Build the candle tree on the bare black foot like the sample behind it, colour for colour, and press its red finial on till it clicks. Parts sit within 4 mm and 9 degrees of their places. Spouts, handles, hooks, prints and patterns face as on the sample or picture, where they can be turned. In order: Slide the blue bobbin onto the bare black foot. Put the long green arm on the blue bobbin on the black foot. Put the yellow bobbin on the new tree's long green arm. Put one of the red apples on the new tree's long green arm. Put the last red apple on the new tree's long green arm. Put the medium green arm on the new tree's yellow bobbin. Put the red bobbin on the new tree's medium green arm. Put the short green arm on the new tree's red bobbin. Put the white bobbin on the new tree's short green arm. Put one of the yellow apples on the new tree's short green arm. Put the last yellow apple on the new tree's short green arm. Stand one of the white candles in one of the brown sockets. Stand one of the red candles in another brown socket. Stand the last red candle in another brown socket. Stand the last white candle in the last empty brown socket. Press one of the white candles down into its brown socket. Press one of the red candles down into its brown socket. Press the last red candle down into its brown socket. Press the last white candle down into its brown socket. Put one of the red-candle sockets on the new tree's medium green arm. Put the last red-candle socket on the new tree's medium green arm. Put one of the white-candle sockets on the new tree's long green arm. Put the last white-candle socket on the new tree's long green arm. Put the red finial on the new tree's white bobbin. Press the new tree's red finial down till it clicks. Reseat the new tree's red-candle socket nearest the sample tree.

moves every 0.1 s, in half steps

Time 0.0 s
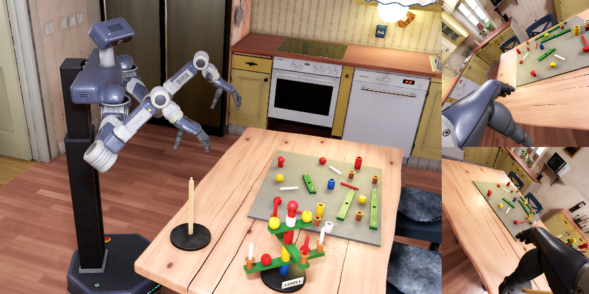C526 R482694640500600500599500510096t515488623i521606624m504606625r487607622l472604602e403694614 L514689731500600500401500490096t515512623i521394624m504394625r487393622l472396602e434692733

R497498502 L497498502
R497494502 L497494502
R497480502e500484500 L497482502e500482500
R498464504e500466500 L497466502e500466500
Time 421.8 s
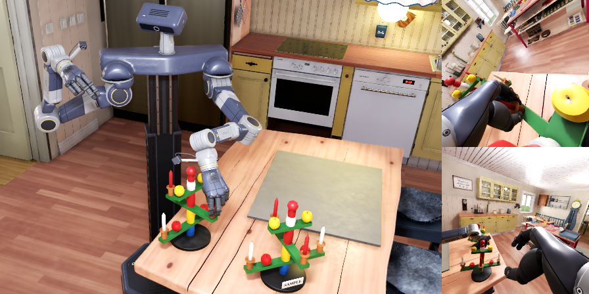C526 R400640625565574483525458413046t515516625i523577626m506578626r490540566l479539559e336686674 L505716569507600502464501593011t515466623i524440625m506440624r490460560l479460555e535682658

L501498502499500498500t503474489r500499497l500499498
L499498503498500497500l500499498
L498498501496500493500
L497500502496500493500
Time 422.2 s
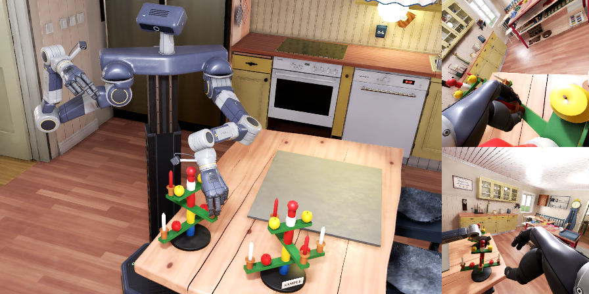C526 R400640625565574483525458413046t515516625i523577626m506578626r490540566l479539559e336686674 L505716569509600501464503593011t515465623i524440625m506440624r490459557l478459552e535682657

L498500504496500493500i497515494r500499499l500499499
L499502503496500493500
L499500503
Lt502475489r500499499
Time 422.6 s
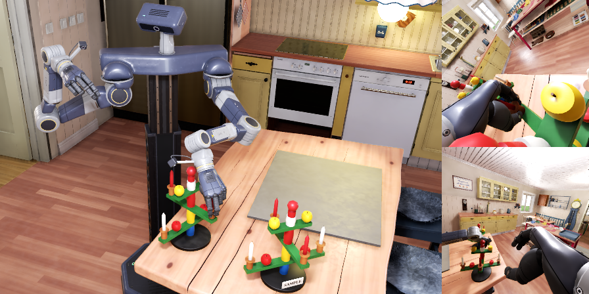C526 R400640625565574483525458413046t515516625i523577626m506578626r490540566l479539559e336686674 L504716569514599497465507593011t515465623i524440625m506440624r490458556l478458551e535682657

hold
hold
L501500502501500502500
L503500501501500506500
hold
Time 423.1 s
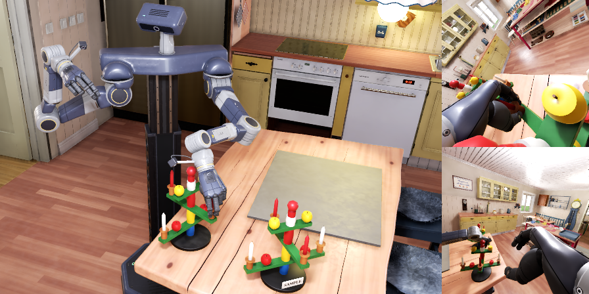C526 R400640625565574483525458413046t515516625i523577626m506578626r490540566l479539559e336686674 L504716568513599498465507593011t515465623i524440625m506440624r490458556l478458551e534682657

hold
L502500503
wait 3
Lt501487496i499508497m500507497
Lt500501500i500501500m500501500
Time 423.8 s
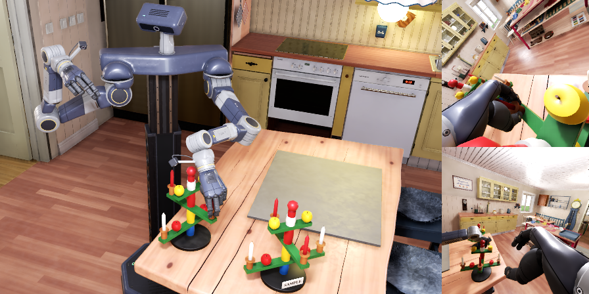C526 R400640625565574483525458413046t515516625i523577626m506578626r490540566l479539559e336686674 L504716568512599498464506593012t515466623i524439625m506440624r490458556l478458551e535683657

Lt500501500i500499500m500499500
Lt500502500i499497500m500497500
Lt500503500i499496500m500496500
Lt500508500i500491500m500492500r500501502l500501501
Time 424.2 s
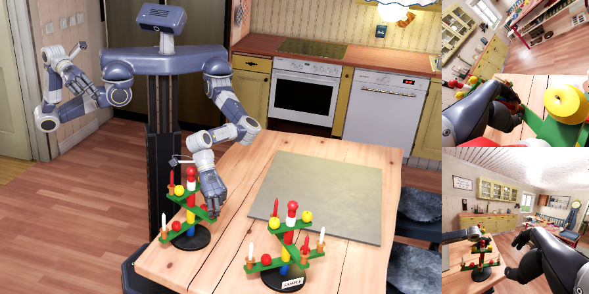C526 R400640625565574483525458413046t515516625i523577626m506578626r490540566l479539559e336686674 L504716568512599498464506593019t515470623i523436625m506436625r490458556l478458551e535683657

Lt500511500i500490500m500491500r500503503l500500503
Lt500508501r500502506l500501504
Li500497500m500496501r500501504
Lr500500503l501502505
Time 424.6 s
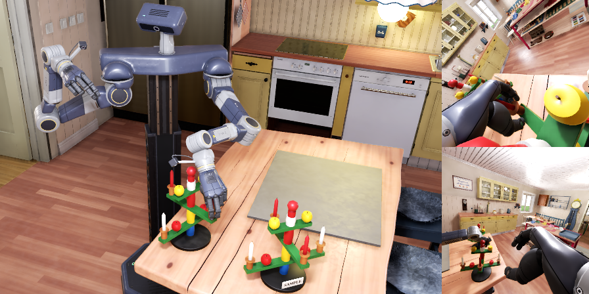C526 R400640625565574483525458413046t515516625i523577626m506578626r490540566l479539559e336686674 L504716568512599498464506593037t514479624i524427625m506427625r490460561l478460555e535683658

Lt501501500r500500502l501502503
Lr500500502l501501503
Lr500500502
Lr500500502
Lr500500502l500500501
L502488503
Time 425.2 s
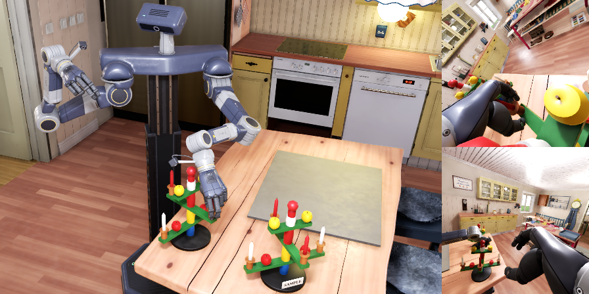C526 R400640625565574483525458413046t515516625i523577626m506578626r490540566l479539559e336686674 L504716568512599498464506593038t515480624i524427625m506427626r490460565l479461559e535683658

L499470503
L499454505
L505444511
L524442520
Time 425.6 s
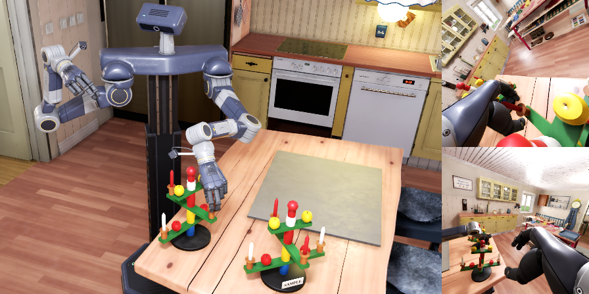C526 R400640625565574483525458413046t515516625i523577626m506578626r490540566l479539559e336686674 L504708569512599498464506593038t515480624i524427625m506427626r490460565l479461560e535679657

L550444533e543478516
L567444541
L572444545
L572444545
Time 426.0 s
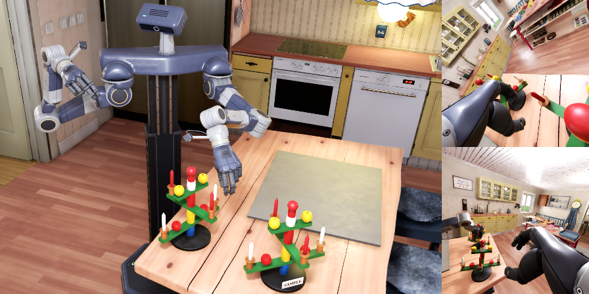C526 R400640625565574483525458413046t515516625i523577626m506578626r490540566l479539559e336686674 L517695577512599498465506593038t515480624i524427625m506427626r490460566l479461560e546675662

L571444543
L566446544e545476531
L563448541
L554456535
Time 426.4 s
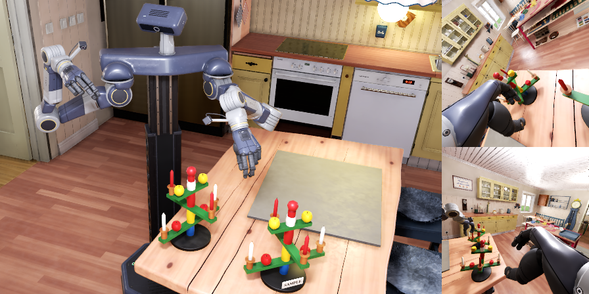C526 R400640625565574483525458413046t515516625i523577626m506578626r490540566l479539559e336686674 L532683586512599498465506593038t515480624i524427625m506427626r490460566l479461560e556671669

L541470524
L524482516
L509492506
hold
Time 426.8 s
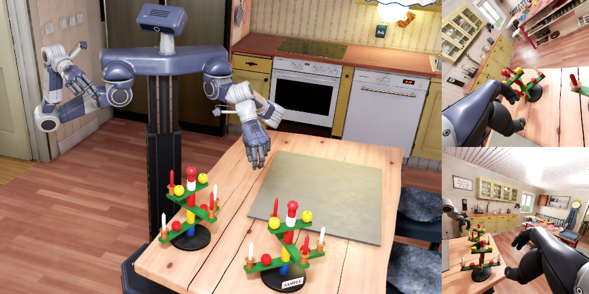C526 R400640625565574483525458413046t515516625i523577626m506578626r490540566l479539559e336686674 L538679589512599498465506593038t515480624i524427625m506427626r490460566l479461560e559670672

hold
hold
hold
hold
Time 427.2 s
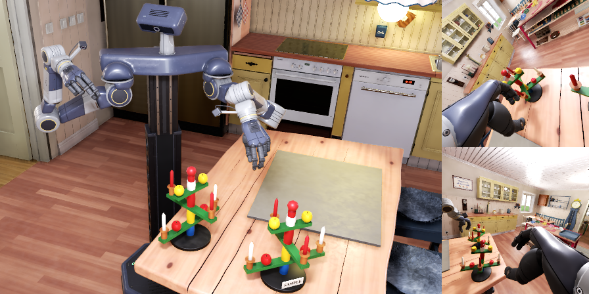C526 R400640625565574483525458413046t515516625i523577626m506578626r490540566l479539559e336686674 L538679589512599498465506593038t515480624i524427625m506427626r490460566l479461560e559670671

hold
hold
hold
hold
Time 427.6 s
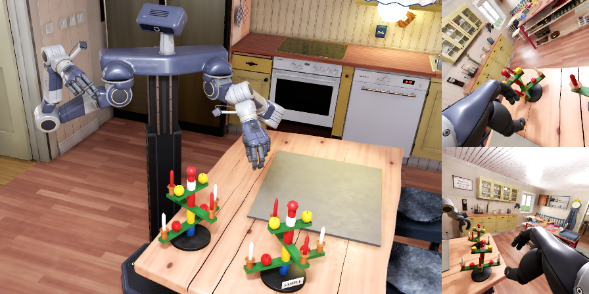C526 R400640625565574483525458413046t515516625i523577626m506578626r490540566l479539559e336686674 L538679589512599498464506593038t515480624i524427625m506427626r490460566l479461560e559670671

done
